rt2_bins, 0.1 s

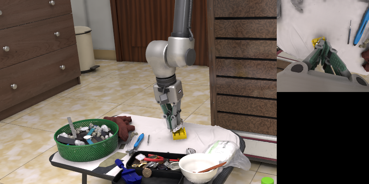R 742 -239 58, -15 3 -99, 0 -100 -3, 3. Camera 1797 308 572, -80 -51 -32, -51 85 -9

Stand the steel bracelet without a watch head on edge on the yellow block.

0 128 128 127 127 124 128 255
